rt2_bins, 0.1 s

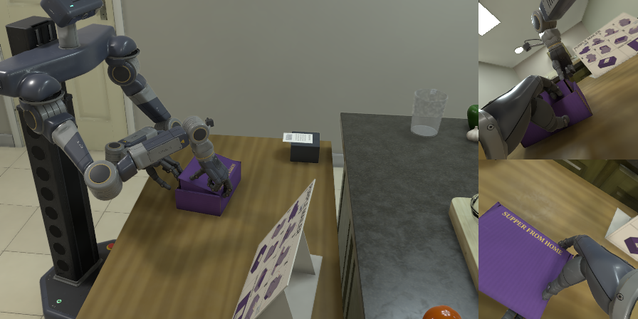R 529 -24 96, -44 11 -89, 89 21 -41, 96, tips 15 -12 123, 24 108 123, 7 106 125, -10 40 66, -21 39 60. L 391 -19 74, 74 0 -67, -67 -7 -74, 47, tips 15 -16 124, 24 -78 126, 6 -79 126, -10 -40 66, -21 -40 59. Base. Camera 1160 -1297 1008, -33 80 -50, 92 38 0

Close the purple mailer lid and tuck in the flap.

0 128 128 128 128 128 128 17 128 128 128 128 128 128 128 128 128 128 128 128 128 128 128 128 128 128 128 128 128 126 128 128 128 128 128 128 128 128 128 128 128 128 128 128 128 128 128 128
